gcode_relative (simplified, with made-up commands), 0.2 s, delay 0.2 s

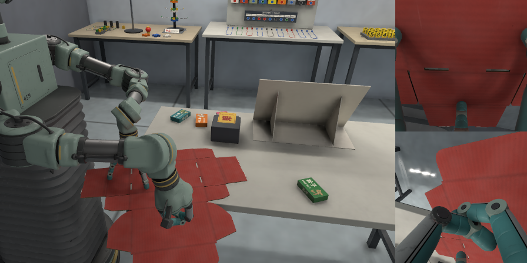R 706 -352 881, 27 7 -96, -87 43 -22, 88, tips 0 30 95, -13 -6 114, -96 55 128. L 461 -71 795, 0 0 -100, 77 -64 0, 142, tips 0 83 146, 72 -41 146, -71 -40 147. Base. Camera 808 -880 1469, -12 86 -50, 99 15 1

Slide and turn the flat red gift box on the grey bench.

T1 G91 G1 X0.0 Y0.0 Z0.0 A0.0 B0.0 C0.0 S90.4
T2 G91 G1 X2.2 Y1.3 Z9.1 A0.0 B0.0 C-0.8 S142.1
